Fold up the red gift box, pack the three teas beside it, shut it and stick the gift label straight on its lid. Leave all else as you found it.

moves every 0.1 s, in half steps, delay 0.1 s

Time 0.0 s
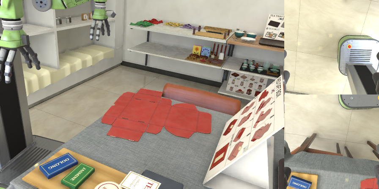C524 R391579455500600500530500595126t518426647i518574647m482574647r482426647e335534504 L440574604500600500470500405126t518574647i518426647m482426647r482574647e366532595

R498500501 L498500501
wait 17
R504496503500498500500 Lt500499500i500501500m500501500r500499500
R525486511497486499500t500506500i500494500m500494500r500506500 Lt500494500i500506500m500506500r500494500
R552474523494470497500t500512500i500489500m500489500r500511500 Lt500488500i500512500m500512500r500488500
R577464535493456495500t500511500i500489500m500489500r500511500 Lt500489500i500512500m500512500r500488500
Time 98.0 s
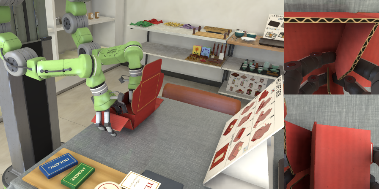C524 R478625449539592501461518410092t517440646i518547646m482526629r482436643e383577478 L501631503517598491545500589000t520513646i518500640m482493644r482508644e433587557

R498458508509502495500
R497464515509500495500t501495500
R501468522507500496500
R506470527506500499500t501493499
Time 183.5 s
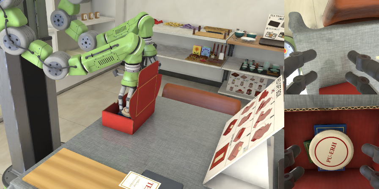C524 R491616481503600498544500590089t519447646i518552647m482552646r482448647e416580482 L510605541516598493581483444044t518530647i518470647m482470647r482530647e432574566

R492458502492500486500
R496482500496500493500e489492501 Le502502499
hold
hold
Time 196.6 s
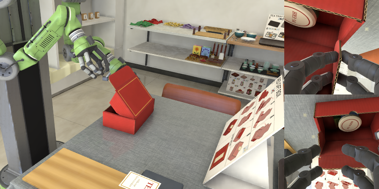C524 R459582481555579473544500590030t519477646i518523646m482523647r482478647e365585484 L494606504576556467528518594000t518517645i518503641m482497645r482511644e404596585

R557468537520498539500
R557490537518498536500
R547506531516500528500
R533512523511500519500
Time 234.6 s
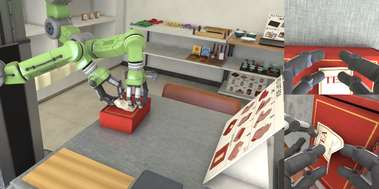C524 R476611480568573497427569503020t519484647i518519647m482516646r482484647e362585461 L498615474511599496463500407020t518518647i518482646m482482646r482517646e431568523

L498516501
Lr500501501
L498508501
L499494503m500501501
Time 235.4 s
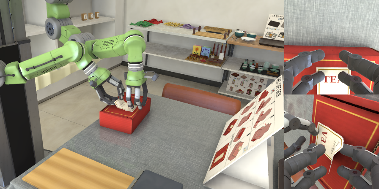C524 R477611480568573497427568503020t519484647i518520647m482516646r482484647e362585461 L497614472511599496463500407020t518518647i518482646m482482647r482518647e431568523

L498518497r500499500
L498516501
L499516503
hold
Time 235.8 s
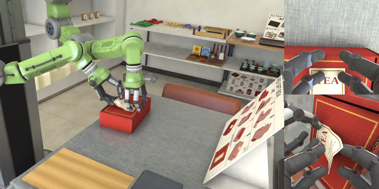C524 R476611480569573497427569503019t519484647i518519647m482516646r482484647e362585461 L497615471511599496463500407020t518518647i518482646m482482646r482518646e432568522

Ri500501500 L499508503r500501501
L499494503m500500501
L494486506
L486480508
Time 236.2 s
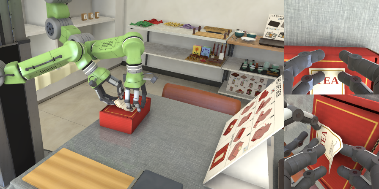C524 R476612480568573497427569503019t519484647i518519647m482516646r482484647e362585461 L497615471511599496463500407020t518518647i518482646m482482647r482518647e432568522

L482482508
hold
hold
hold
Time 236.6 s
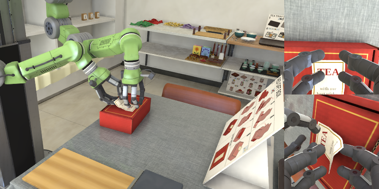C524 R476611480569573497427569503020t519484647i518519647m482516646r482484647e362585461 L494612472512599496463500407020t518518647i518482646m482482647r482519647e430568523

hold
hold
Ri500499500
hold
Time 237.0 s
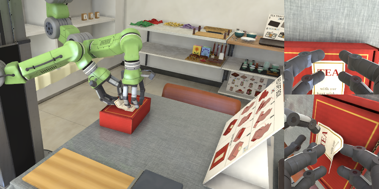C524 R477611480568573497427568503020t519484647i518519647m482516646r482484647e362585461 L495613472511599496463500407020t518518647i518482646m482482647r482519647e430568523

hold
hold
L494514501
R500500500 L490526503
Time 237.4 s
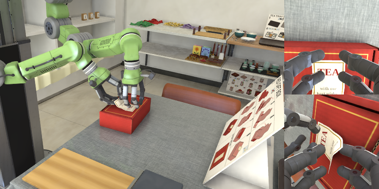C524 R476611480568573497427569503019t519484647i518519647m482516646r482484647e362585461 L494612472511599496463500407020t518518647i518482646m482482647r482519647e430568523

L493526504
R500500500 L497516502
R500502500
L497514502
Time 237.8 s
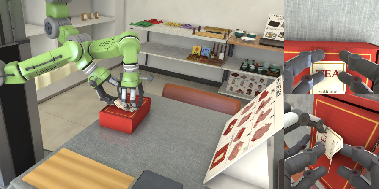C524 R476611480569573497427569503019t519484647i518519647m482516646r482484647e362585461 L494615472512599496463500407020t518518647i518482646m482482647r482518647e429569524

Ri500501500 L497504502
L497492504r500499500
L502488515
L507488524
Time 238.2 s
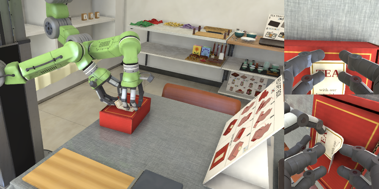C524 R477612480568573497427569503019t519484647i518518646m482516646r482484647e362585461 L493615472511599496463500407020t518518647i518482646m482482647r482518647e429569524

L504502519
L500514509
R500500500 L501518502
L499516498
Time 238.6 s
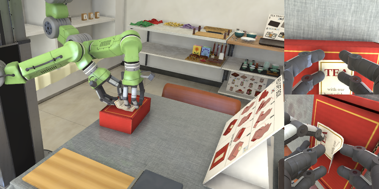C524 R477612480568573497427569503020t519484647i518519646m482516646r482484647e362585461 L494615476511599496463500407020t518518647i518482646m482482647r482518646e429570525

Lm500499500r500501500
L498512501r500501501
L498502501
L497490502m500500501r500502501
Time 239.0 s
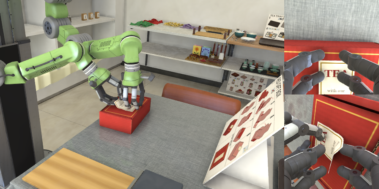C524 R477612480569573497427569503020t519484647i518519646m482516646r482484647e362585461 L495616476511599496463500407020t518518647i518482646m482482646r482517646e429570525

L489486504r500502501
L479488507
L482502508
Ri500503501 L490514503r500499500
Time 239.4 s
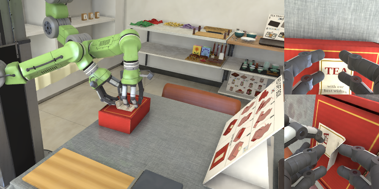C524 R477612480568573497427568503018t519484647i518517646m482516646r482484647e362585461 L493614476511599496463500407020t518518647i518482646m482481647r482518647e427569526

Ri500502501 L498520501
L500516500
hold
Ri500499500
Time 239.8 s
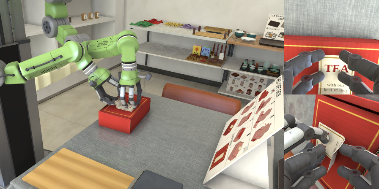C524 R477612480569573497427569503020t519484647i518519647m482516646r482484647e362585461 L492616477511599496463500407020t518518647i518482646m482482646r482518646e426570527

Ri500498500 L499502503r500501501
Ri500496500 L497490499m500501501
L493484488501500502500
L490486478501500502500
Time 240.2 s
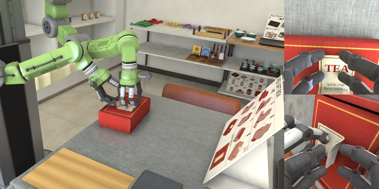C524 R477612480568573497427568503018t519484647i518518647m482516646r482484647e362585461 L492615477511599496463500407020t518518647i518482646m482482647r482518647e427570527

L490502483
L496516493
L500518500
L499516503
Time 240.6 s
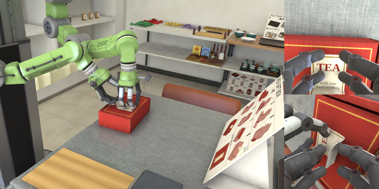C524 R477612480569573497427569503016t519484647i518516647m482516646r482484647e362585461 L490615473510599497463500407020t518518647i518482646m482482647r482519647e427570525

L499516503m500499500
L499518503
hold
hold
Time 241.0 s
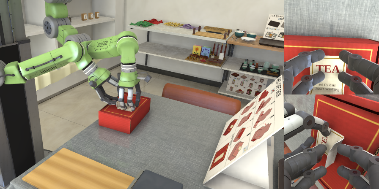C524 R477612480569573497427569503016t519484647i518516647m482516646r482484647e362585461 L491616473510599496463500407020t518518647i518482646m482482646r482518646e428570524

R497500502 Lr500500501
R493500504
R489500504
R487500505
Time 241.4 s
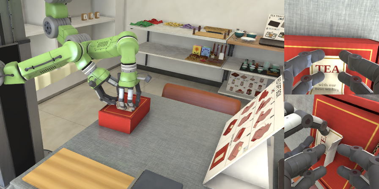C524 R476612481569573497427569503016t519484647i518516647m482516646r482484647e362585461 L491616473509599496463500407020t518518647i518482646m482482646r482518646e428570524

R487500505
R487498505
R484498504 Lm500500502
R482500505 Lr500501502
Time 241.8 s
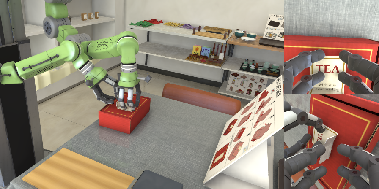C524 R473612482569573497427569503016t519484647i518516647m482516646r482484647e359585461 L491616473509599496463500407020t518518647i518482646m482482646r482518646e428570524

R481500506
R482498505
R488498502
hold
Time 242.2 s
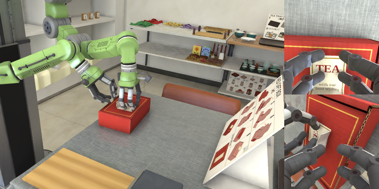C524 R469611483569573497427569503016t519484647i518516647m482516646r482484647e356585460 L491616473510599496463500407020t518518647i518482646m482482647r482518647e428570524

hold
Lm500499501
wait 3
R503502501
hold
hold
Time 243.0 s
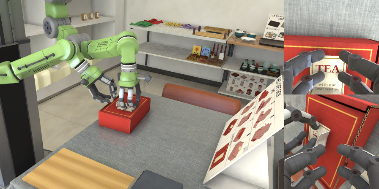C524 R469611483569573497427569503016t519484647i518516647m482516646r482484647e356585460 L491616473509599496463500407020t518518647i518482646m482482647r482518646e428570524

hold
R477486488501514513500 L499512503500502500500
R455470473501530527500 L497506504500504500500
R445456446503538537500 L496498505501504497500
R446452425504538544500 L494490506499502494500
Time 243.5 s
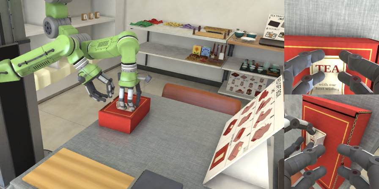C524 R464609480561578491422562511016t519484647i518516647m482516646r482484647e357583460 L491616473509600496462500407020t518518647i518482646m482482647r482518647e428569524

R462456404507530542500 L488484511
R484464394511520535500 L481482515497500495500m500500499r500500499
R497472396512512530500 L477490515r500499499
R500476406511508524500 L477496515
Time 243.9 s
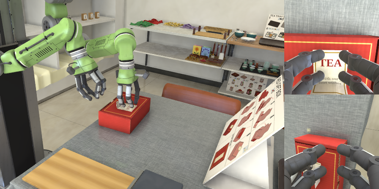C524 R456601461535593486413538531016t519484647i518516647m482516646r482484647e364575461 L489613475512599495461500408020t518518647i518482646m482482647r482519648e424570527

R499480425509506520500 L479498512
R500486443506504515500 L480498509
R499490466502502508500 L480500509
L480502509
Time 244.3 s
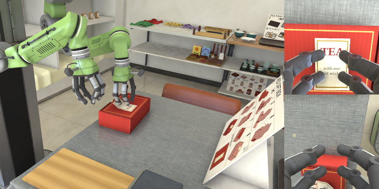C524 R456597446522597492410523537016t519484647i518516647m482516646r482484647e373568458 L485612477513599494461500408020t518518647i518482646m482482646r482518647e420571530

L482506508
L483510507
L485512506
L489514504
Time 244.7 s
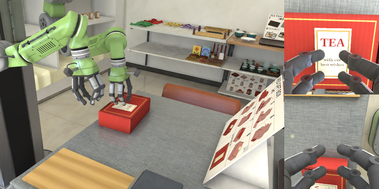C524 R456596443519598492410521537016t519484647i518516647m482516646r482484647e374567457 L481614479513599495461500408020t518518647i518482646m482482646r482518647e418572532

R498500501 L493514504
L497510502
L498508501
L498510501
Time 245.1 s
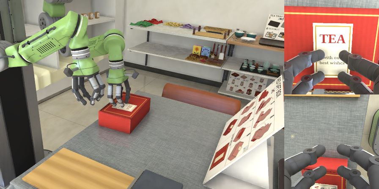C524 R456597443519598492410521537016t519484647i518516647m482516646r482484647e374567457 L479616479513599494461500408020t518518647i518482646m482482646r482518646e416573533

hold
hold
L499498503m500501501
L497488502r500501501
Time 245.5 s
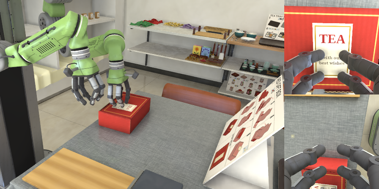C524 R456597443519598492410521537016t519484647i518516647m482516646r482484647e374567457 L479616479512599495461500408020t518518647i518482646m482481646r482518646e417573533

L493488495502500503500
L490496490505500509500
L492512491
L495522496502500503500
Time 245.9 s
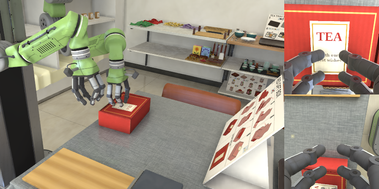C524 R456597443519598492410521537016t519484647i518516647m482516646r482484647e374567457 L478615478508600497461500408020t518518647i518482646m482482647r482519647e418572532

L500518500504500511500
L503514501508500518500
L501502502506500515500
L500490504
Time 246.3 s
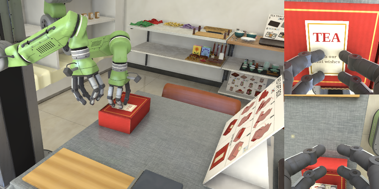C524 R456596443520598492410521537016t519484647i518516647m482516646r482484647e374567457 L478616478500600500461500408020t518518646i518482646m482482647r482518647e422570528

L503488514
L507490524
L505506520
L500520509
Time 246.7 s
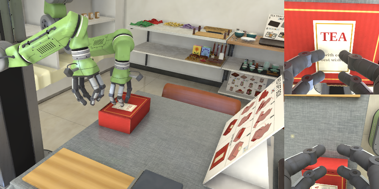C524 R456597443519598492410521537016t519484647i518516647m482516646r482484647e374567457 L479615481499600501461500408020t518518647i518482646m482482647r482519647e422568529

L497520502497500490500
L495512503492500482500
L495500503495500487500
L498490501
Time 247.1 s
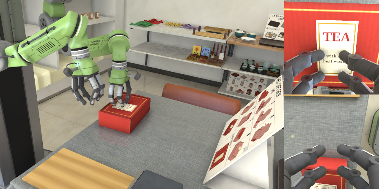C524 R455597443520598492410521537016t519484647i518516647m482516646r482484647e374567457 L479616481507600497461500408020t518518647i518482646m482482647r482518647e419571532

L513488495
L522492490499500498500
L517508493
L505520497500500500500
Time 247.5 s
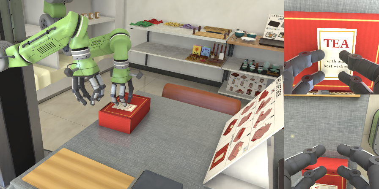C524 R456597443519598492410521538016t519484647i518516647m482516646r482484647e374567457 L482615480508600497461500408020t518518647i518482646m482482647r482519647e420571531

L503516501504500511500
L503514501508500518500
L503502501506500515500m500499500
L498490501
